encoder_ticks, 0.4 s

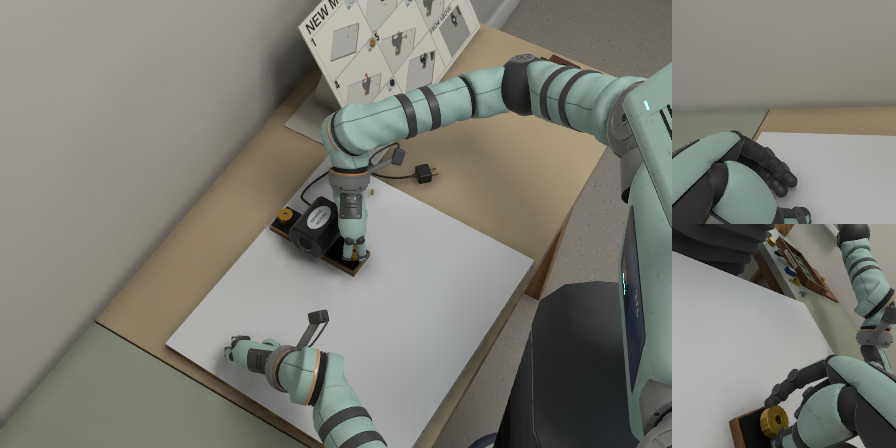R joints 34 53 -29 91 119 -90 -43, 451 -243 49, 0 1 -100, -6 100 1, 1, tips 1 30 105, 23 51 105, 6 37 63. L joints 58 20 -63 71 32 -41 105, 586 -67 33, 6 -62 -78, -100 -8 -2, 20, tips 12 -23 104, 17 -55 105, 3 -56 105. Torso joints 224. Base. Camera 393 618 1336, 6 -58 -82, -99 -10 0
2436,2647,1715,3087,3399,1027,1558,1,1,30,105,23,51,105,6,37,63,2710,2274,1333,2853,2407,1579,3243,20,12,-23,104,17,-55,105,3,-56,105,224,0,0,2048

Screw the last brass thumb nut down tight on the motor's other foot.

2440,2645,1714,3081,3400,1025,1557,0,17,42,100,18,39,100,6,37,63,2712,2263,1324,2823,2416,1596,3232,29,12,-23,104,17,-55,105,-1,-75,110,224,0,0,2048
